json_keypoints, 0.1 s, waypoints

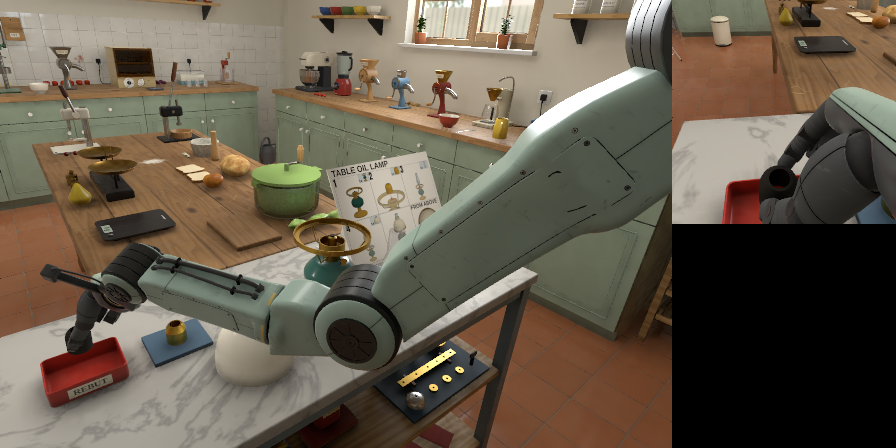R 724 438 105, 19 51 -84, 94 -35 0, 21, tips 19 28 149, 20 82 150, 8 54 76, -13 51 67. Camera -26 415 614, 74 -53 -41, -56 -82 4
{"arm": {"points": [700.6, 376.9, 206.0, 704.7, 445.1, 105.4, 742.7, 430.8, 105.4], "thumb": [19.3, 28.3, 148.7], "index": [19.9, 81.9, 150.5], "middle": [8.3, 54.1, 75.7], "ring": [-13.4, 51.4, 66.9]}}

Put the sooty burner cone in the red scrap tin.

{"arm": {"points": [700.4, 376.9, 196.0, 711.6, 442.5, 95.3, 735.6, 433.5, 95.4], "thumb": [22.3, 43.3, 145.7], "index": [22.2, 65.3, 146.3], "middle": [8.3, 52.8, 76.7], "ring": [-13.4, 50.5, 67.5]}}
